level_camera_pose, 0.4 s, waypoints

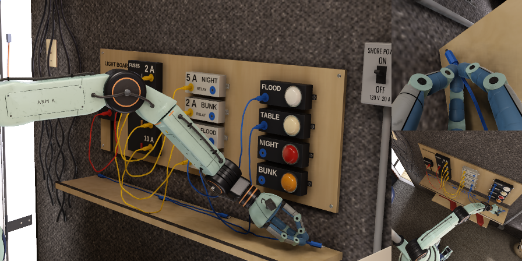R 279 548 1559, 80 56 -23, -54 83 15, 0, tips 0 -5 148, 7 4 149, -7 4 149. Base. Camera 583, 0 18 98, 100 -2 0
R570637640580556477446583515000t500500500i500500500m500500500 B500500500

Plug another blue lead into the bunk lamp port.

Rt500510495i488493493m512493494
